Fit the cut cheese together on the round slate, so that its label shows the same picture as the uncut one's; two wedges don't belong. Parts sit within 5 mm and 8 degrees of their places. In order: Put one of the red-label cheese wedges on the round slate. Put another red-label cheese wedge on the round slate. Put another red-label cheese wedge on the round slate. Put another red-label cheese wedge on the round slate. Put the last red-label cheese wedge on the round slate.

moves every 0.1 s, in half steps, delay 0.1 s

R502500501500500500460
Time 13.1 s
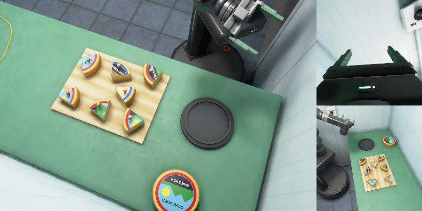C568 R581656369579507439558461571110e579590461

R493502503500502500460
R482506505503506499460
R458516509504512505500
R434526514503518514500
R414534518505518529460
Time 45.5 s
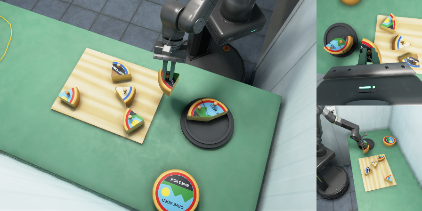C568 R509707359493588453401500515013e565597439

R569500416500486500500
R570502419498486499500
R566502421498488499500
R560504427499488502500
R551508440499492502500
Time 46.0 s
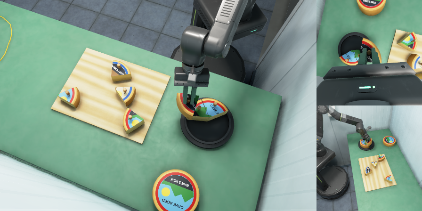C568 R527708336499588453400500502013e570601428

R538508456498494499500
R525506473
R514504485
hold
hold
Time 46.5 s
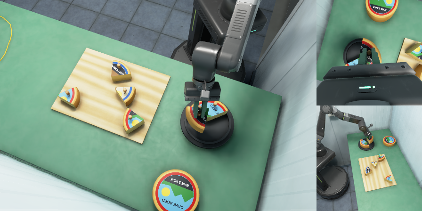C568 R534711326501588452400500499013e572605420

R501496503
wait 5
R501496506
hold
hold
hold
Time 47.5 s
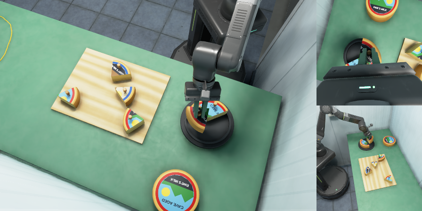C568 R534711327501588452400500499013e572605420

R503506499
R506516494
R510534492
R513548494
R512552500
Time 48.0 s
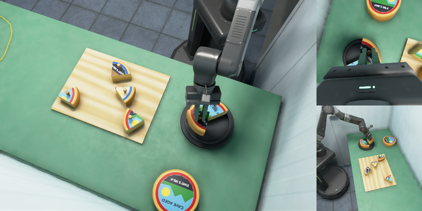C568 R536717325501588452400500499013e572607417

R508548505
R507538507
R506532506
R504524505
R502520504
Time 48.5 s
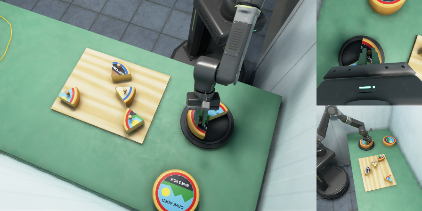C568 R538729325501588452400500499013e571611411

R502514504
R501510503
hold
hold
hold
R501498503500500500519
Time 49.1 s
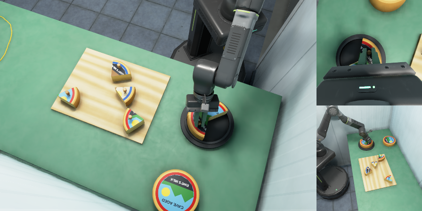C568 R538733325501588452400500499013e570613409

hold
hold
hold
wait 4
R501486506
R501470510
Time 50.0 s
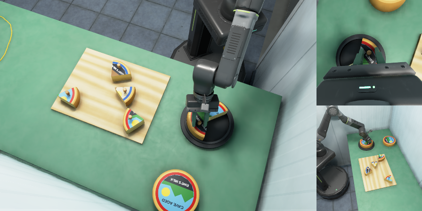C568 R538733326501588452400500499032e570613409

R494450517
R482438524500502500500
R452446530500506500500
R420462534497512501500
R402480534497518501500
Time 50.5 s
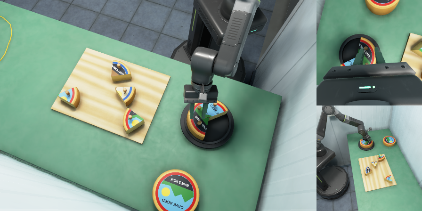C568 R532721330500588452400500501032e570607417

R395492532497520501500
R395498529497522501500
R395500529497522501500
R397500530497522501500
R397500530497522501500
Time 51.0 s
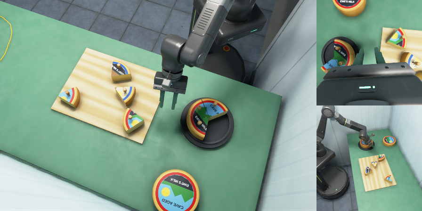C568 R501719340490586451402501521032e556609421

R395500529496522502500
R394500531498522503500
R395500532499522502500
R397498530497522501500
R395500529496522502500
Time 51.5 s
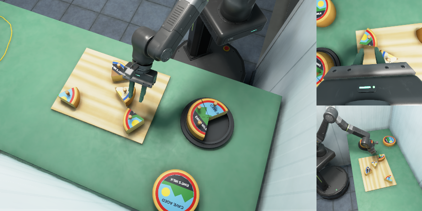C568 R474719347480585452408500539032e546613421

R395498529498522503500
R395500529498522503500
R397500530498522503500
R395500532498522503500
R397498530498522503500
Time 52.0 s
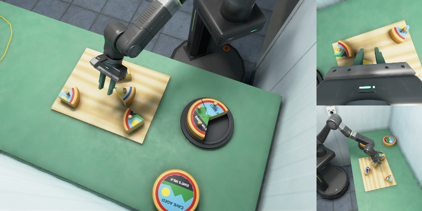C568 R445720355469584455418500557032e532622422

R400498528498520503500
R409498526499516502500
R426500521499512502500
R444500516499506502500
R464498512
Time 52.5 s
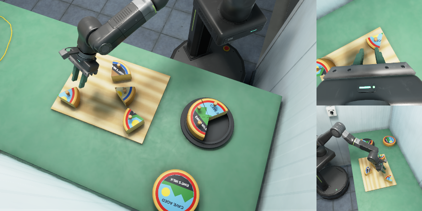C568 R417720363460583460429500570032e518635423

R478496507
R493498503
R499498502
hold
hold
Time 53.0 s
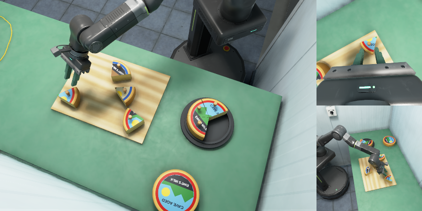C568 R413720364460583460429500571032e516637423

hold
hold
hold
R504498498
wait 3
R498508496500500500497
R492518490
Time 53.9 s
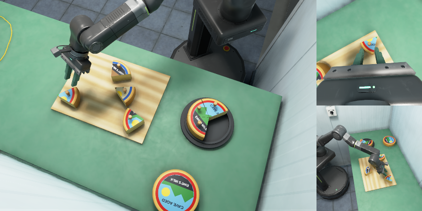C568 R413720364460582460429500571032e516637423

R483536482
R479548477
R479548477499500502497
R483538479
R490526486500500500497
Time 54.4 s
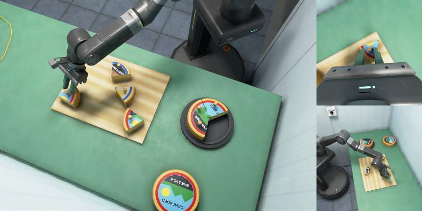C568 R407732358460582460429500571026e510650418

R495516492
R498504496
R500500500
hold
hold
R502498501500500500497
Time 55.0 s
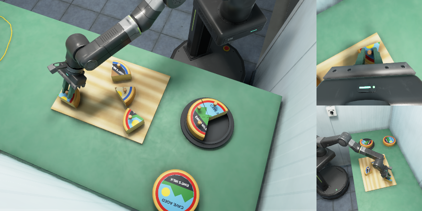C568 R406734357460583460429500571023e509653417

hold
hold
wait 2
R503498499499500502497
hold
R503498502500500500497
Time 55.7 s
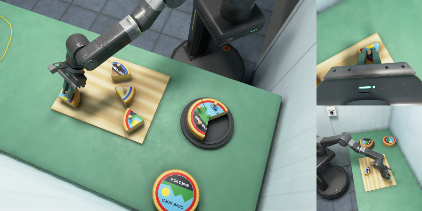C568 R406734357460582460429500571017e509653417

hold
R502498501500500500497
hold
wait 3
R502484501
R502468501
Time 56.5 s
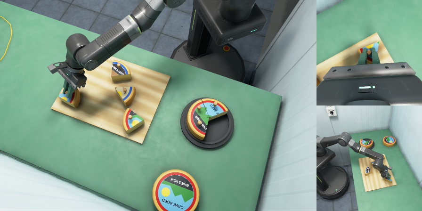C568 R406734357460583460429500571013e509653417

R502440501
R507416500
R525404498
R547410495
R571432489500502500500
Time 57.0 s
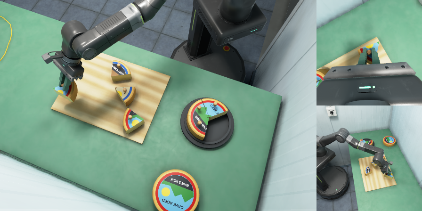C568 R410715356460582460429500571013e513644419

R592456486
R605478485
R609490487500502500500
R610498486
R609498483500502500500
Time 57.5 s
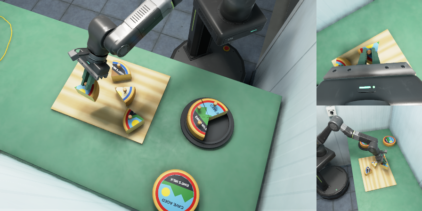C568 R439707352459582461431500572013e535621421

R608498484
R608498484
R607498486500502500500
R607498486
R610498486
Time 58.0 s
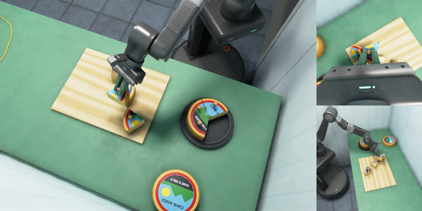C568 R468707347458582462432499573013e552610422

R610498486499502497500
R608498484
R608498484500502500500
R607500486
R607498486500502500500
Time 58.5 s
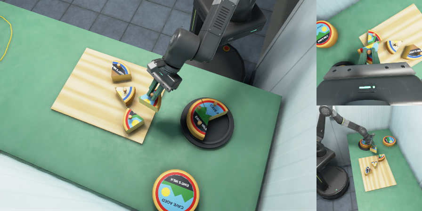C568 R495707342458582462433500574013e564605423

R607498486
R610498486498502499500
R609498487
R607498486
R607500486500502500500
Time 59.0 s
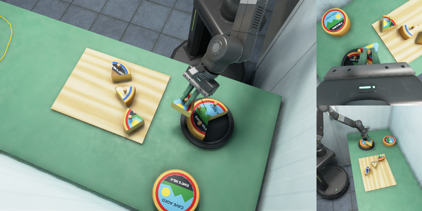C568 R528707337457582463434500575013e579601425

R607502486
R602504486
R594506487
R578508491
R561510494501502498500
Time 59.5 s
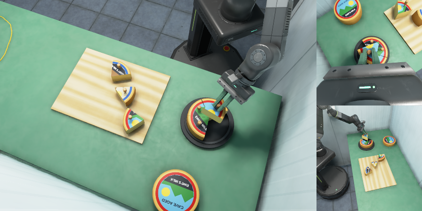C568 R552709333456582463435500576013e589601424

R540508497
R523504498
R509500501
R503498502
R502498504
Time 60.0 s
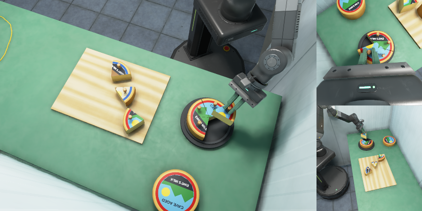C568 R560711332457583464436500577013e593602422

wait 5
R498498503
hold
hold
hold
R506504502
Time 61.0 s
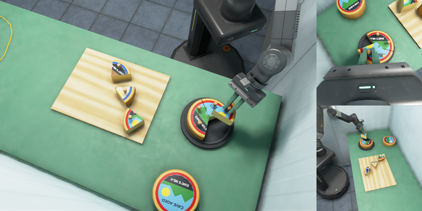C568 R560711332457583464436500577013e593602422

R511516502
R513534502497498501500
R512548500
R503554502
R496550502
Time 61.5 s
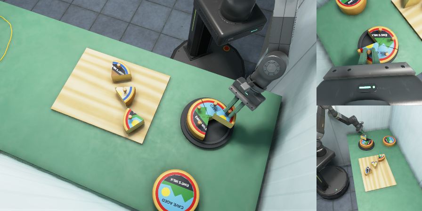C568 R562720332457582463435500576013e593605417

R493540503
R495532504
R497524505
R498520503
R499514502
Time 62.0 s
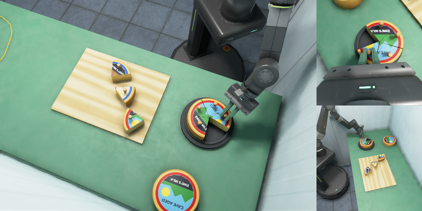C568 R561730332457582463435500576013e592610410

R501510503
hold
R501500503
hold
hold
R501500503500500500519
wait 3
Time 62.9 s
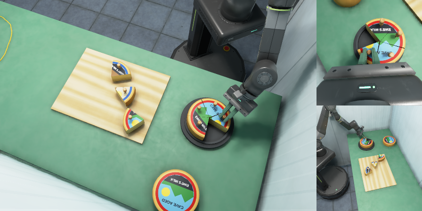C568 R561733332457582463435500576013e591611408

hold
hold
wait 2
R504486505
R507472507
R508454513
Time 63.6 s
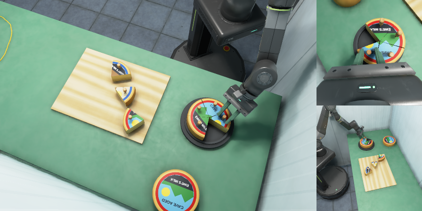C568 R561732332457582463435500576032e591611408

R500442514500502500500
R472446513500506500500
R440460508500512500500
R414478504501518498500
R399492501503522499500
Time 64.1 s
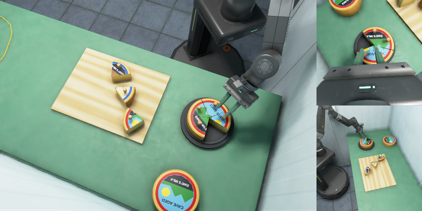C568 R555719335455582465439501579032e590605417

R396498499503522499500
R396498499501522498500
R397498500500522500500
R397500500500522500500
R397498500501522498500
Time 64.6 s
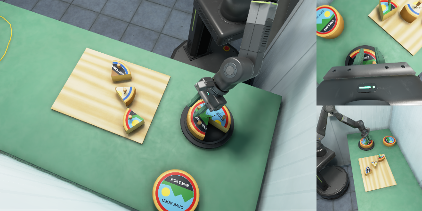C568 R524719334450584477458500591032e576610411

R399498501501522498500
R399498501500522500500
R400498499500522500500
R405500500500522500500
R413500501500518500500
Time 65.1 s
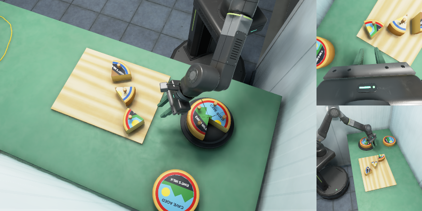C568 R498719334449585488476500597032e565616406

R430498502500512500500
R447496501500508500500
R464496500
R480498501
R492498502
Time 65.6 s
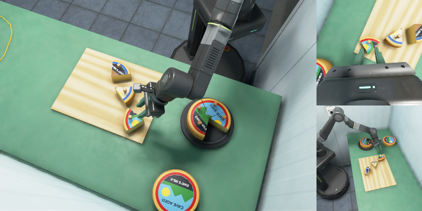C568 R480719334448585494487500599032e556623403

hold
hold
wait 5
R497506501498500499497
R488518500
R477536499500500500500
